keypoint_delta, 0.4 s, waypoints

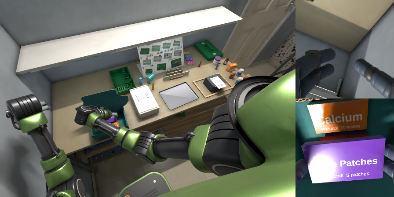R -257 801 400, -10 95 31, -95 0 -31, 95, tips 0 -56 145, 12 56 147, -12 56 147. L -519 587 340, -21 76 61, -80 22 -56, 25, tips 0 21 145, 12 -20 147, -12 -21 147. Base. Head -28 55. Camera 1710, 0 82 57, 100 0 0

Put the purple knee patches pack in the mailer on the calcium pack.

R502543498498509456527510465t500508501i500494501m500493501 L501500501495501496502499501t500499500i500499501m500500500 B500500500
